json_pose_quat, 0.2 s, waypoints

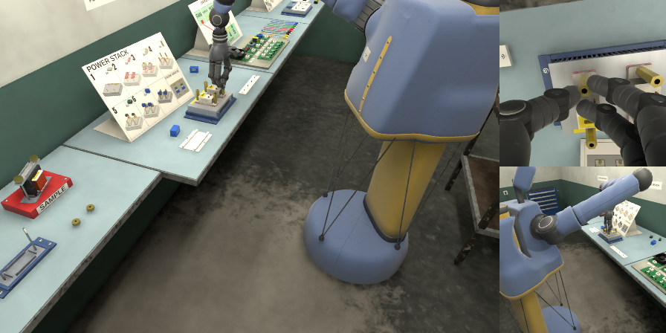R 707 -175 928, -1 0 -100, 59 80 -1, 0, tips 0 -13 176, 15 14 178, -15 4 175. Base. Camera 751 1184 1579, -10 -77 -63, -99 11 3
{"arm": {"position": [0.707, -0.175, 0.928], "rotation": [0.003, -0.313, -0.950, 0.002], "gripper": 0.000, "thumb": [0.000, -0.013, 0.176], "index": [0.015, 0.014, 0.178], "middle": [-0.015, 0.004, 0.175]}, "base": [0.000, 0.000, 0.000]}

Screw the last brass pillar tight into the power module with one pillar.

{"arm": {"position": [0.706, -0.177, 0.927], "rotation": [0.002, -0.508, -0.861, 0.002], "thumb": [0.000, -0.006, 0.174], "index": [0.015, 0.002, 0.173], "middle": [-0.015, 0.003, 0.175]}}
